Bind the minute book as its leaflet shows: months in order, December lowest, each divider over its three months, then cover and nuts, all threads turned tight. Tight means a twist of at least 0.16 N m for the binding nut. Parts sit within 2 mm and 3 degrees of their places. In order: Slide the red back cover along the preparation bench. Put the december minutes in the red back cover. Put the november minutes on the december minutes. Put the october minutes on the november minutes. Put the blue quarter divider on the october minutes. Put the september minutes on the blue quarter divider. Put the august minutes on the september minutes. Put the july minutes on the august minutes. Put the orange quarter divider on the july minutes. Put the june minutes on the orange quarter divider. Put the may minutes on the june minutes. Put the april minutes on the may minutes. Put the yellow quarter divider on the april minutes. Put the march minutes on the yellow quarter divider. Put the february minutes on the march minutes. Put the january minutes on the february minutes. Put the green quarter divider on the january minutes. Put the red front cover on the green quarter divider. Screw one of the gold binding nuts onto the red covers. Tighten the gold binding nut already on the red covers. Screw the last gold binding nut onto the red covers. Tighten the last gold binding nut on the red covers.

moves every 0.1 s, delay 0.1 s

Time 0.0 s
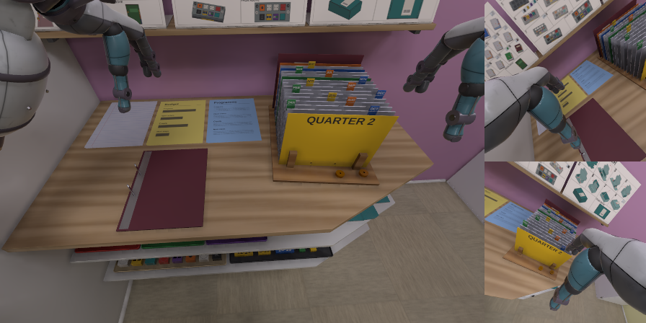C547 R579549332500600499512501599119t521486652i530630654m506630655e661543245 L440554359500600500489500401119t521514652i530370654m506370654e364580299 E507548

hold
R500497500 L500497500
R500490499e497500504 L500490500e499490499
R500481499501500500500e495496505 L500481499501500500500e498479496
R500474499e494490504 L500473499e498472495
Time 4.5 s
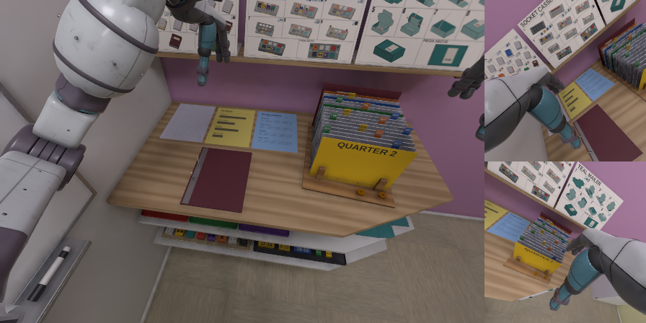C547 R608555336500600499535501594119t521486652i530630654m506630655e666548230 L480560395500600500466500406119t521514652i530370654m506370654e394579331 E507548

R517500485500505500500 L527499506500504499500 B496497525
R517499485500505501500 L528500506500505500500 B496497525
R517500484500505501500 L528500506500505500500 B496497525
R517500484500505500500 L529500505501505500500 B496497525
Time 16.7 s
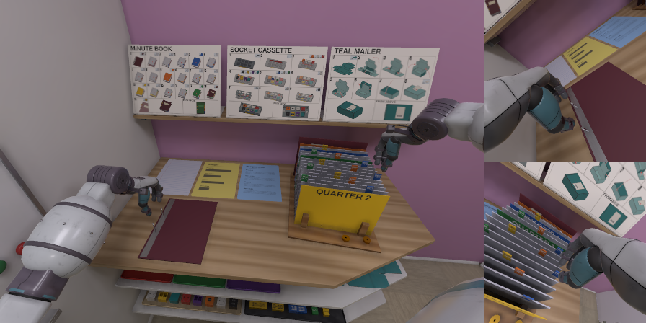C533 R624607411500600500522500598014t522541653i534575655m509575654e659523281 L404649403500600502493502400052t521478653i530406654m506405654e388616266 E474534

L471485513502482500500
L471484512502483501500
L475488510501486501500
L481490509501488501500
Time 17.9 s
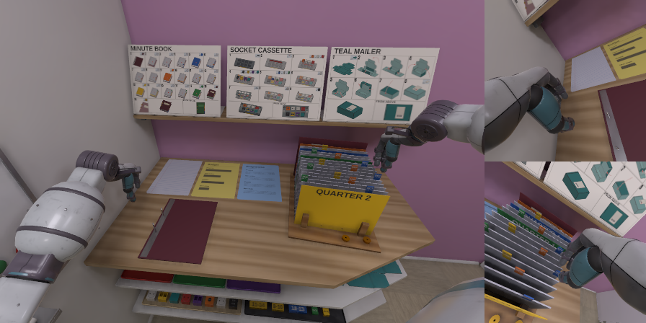C533 R624610411500600500521500598014t522541653i534575655m509575654e659524282 L387640410499600505526506403052t521478653i530406654m506405654e389612271 E474534

R500507501
R500503500
hold
hold
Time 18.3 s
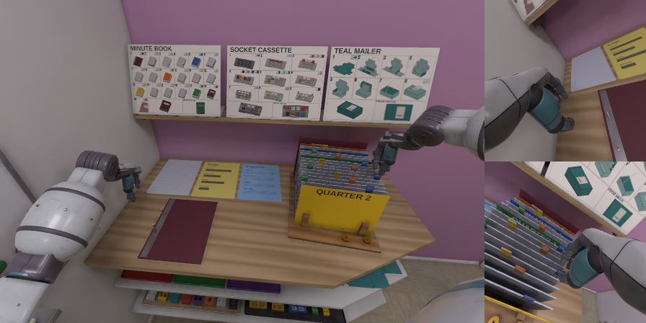C533 R624612411500600500522500598014t522541653i534575655m509575654e659524282 L387640410499600506526506403052t521478653i530406654m506405654e389612271 E474534

hold
R500503500500499500500
R500505500 L500500500
R500506500
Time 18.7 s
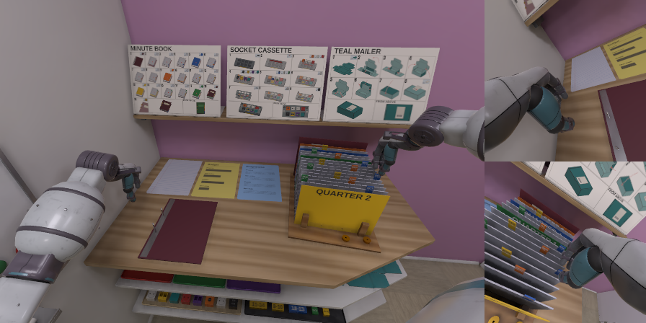C533 R624613411500600500521500598014t522541653i534575655m509575654e659525282 L387640410499600506526506403052t521478653i530406654m506405654e389612271 E474534

R500506500
R500506500
R500506500
R500506500
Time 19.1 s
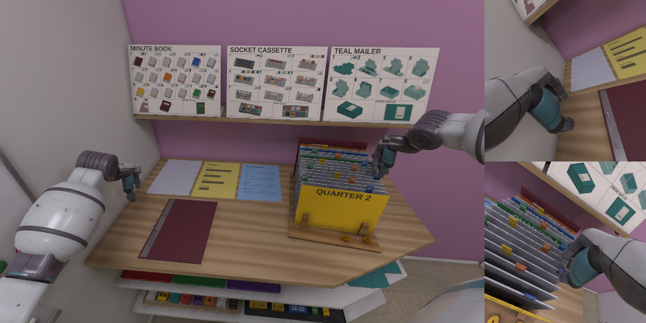C533 R624615411500600500521500598014t522541653i534575655m509575654e659525283 L387640410499600506526506403052t521478653i530406654m506405654e389612271 E474534

R500506500
R500505500
R500505500
R500504500
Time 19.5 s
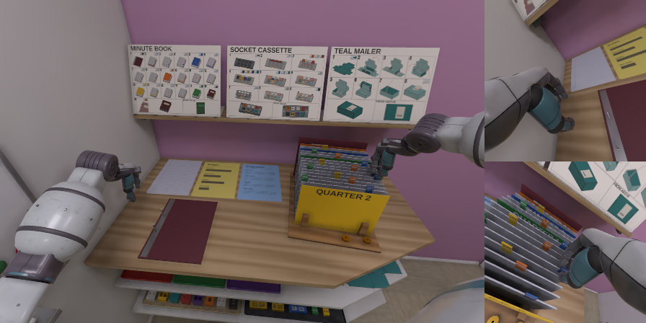C533 R624618411500600500521500598014t522541653i534575655m509575654e659526284 L387640410499600506526506403052t521478653i530406654m506405654e389612270 E474534

hold
hold
hold
R500501500
R500502500
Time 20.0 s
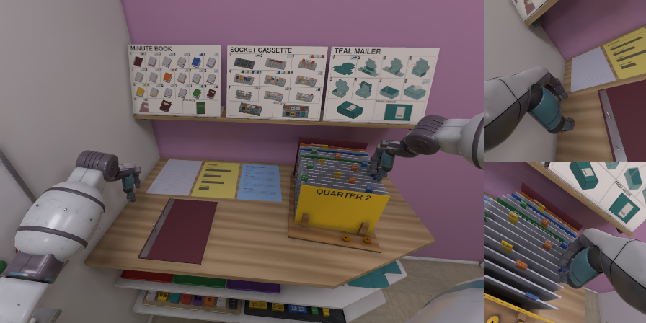C533 R624619411500600500521500598014t522541653i534575655m509575654e658526284 L387640410499600506526506403052t521478653i530406654m506405654e389612271 E474534

R500504500500501501500
R500504500
R500504500500500500500
R500503500
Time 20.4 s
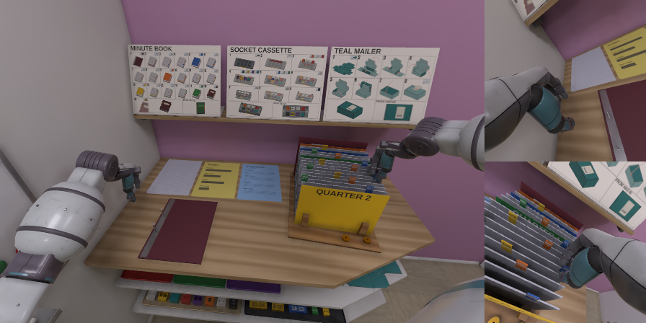C533 R624620411499600500521500598014t522541653i534575655m509575654e658526284 L387640410499600506526506403052t521478653i530406654m506405654e389612271 E474534

R500504500
R500500500
Rt499499501
hold
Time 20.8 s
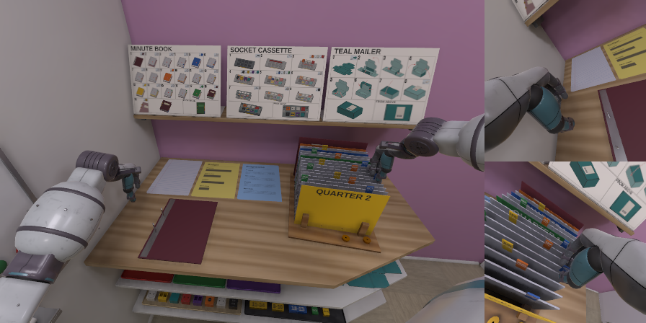C533 R624620411500600500521500598014t522541653i534575655m509575654e658526284 L387640410499600505526506403052t521478653i530406654m506405654e389612271 E474534

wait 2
Rt500499500
R502500501t500505500i500497500m500496500
R505498504t500506500i500495500m500495500
R505498505t500506500i500495500m500495500
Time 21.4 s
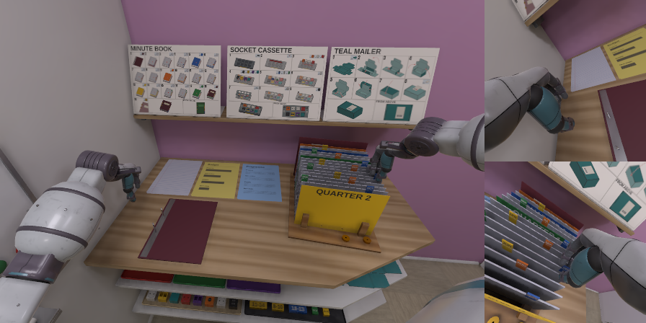C533 R625620412500600500521500598011t521542654i534574655m509574655e658526284 L387640410499600506526506403052t521478653i530406654m506405654e389612271 E474534

R503499503t500506500i500495500m500494500
Rt500503499i500495500m500495500
Ri500494500m500494500
Rt500512496i499497498m499498498
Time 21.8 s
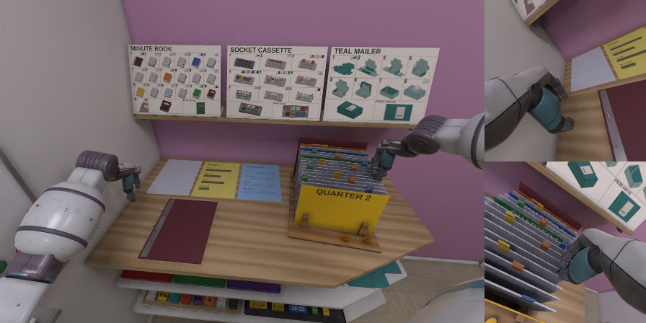C533 R626619412500600500521500598005t522543655i534568655m509568655e658526285 L387640410499600506526506403052t521478653i530406654m506405654e389612271 E474534

Rt501522493i498494497m499494496
Rt503532488i497490494m499490493
Rt503534487i498489495m499489494
hold
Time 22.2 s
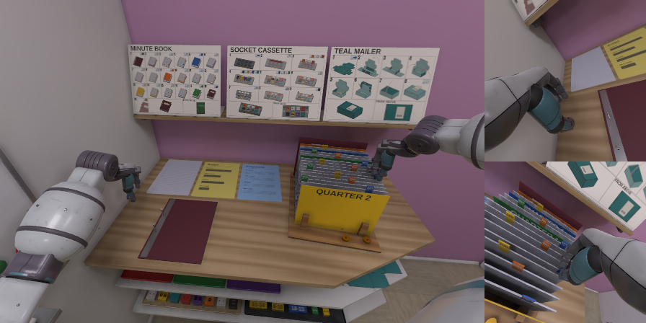C533 R626619412500600499521501598002t522544654i533567654m509567654e658526285 L387640410499600506526506403052t521478653i530406654m506405654e389612271 E474534

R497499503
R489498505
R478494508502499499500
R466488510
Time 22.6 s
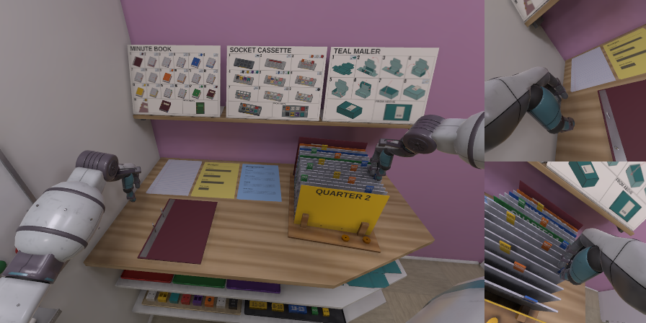C533 R620618414500600500521500598000t518551652i532560651m509569654e657528286 L387640411498600506525506403052t521478653i530406654m506405654e388612271 E474534

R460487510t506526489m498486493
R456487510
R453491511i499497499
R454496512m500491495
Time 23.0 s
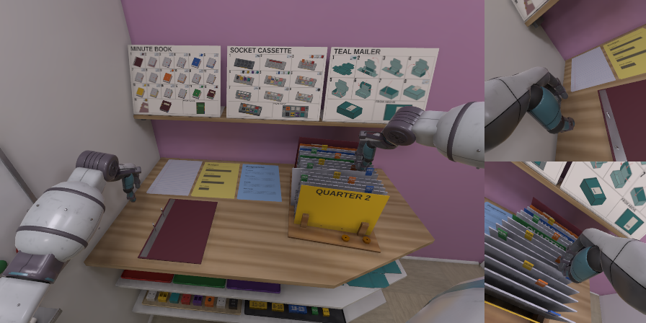C533 R603613418501600501521499598000t518556651i533561652m507564652e656534293 L387640410499600505526506403052t521478653i530406654m506405654e389612270 E474534

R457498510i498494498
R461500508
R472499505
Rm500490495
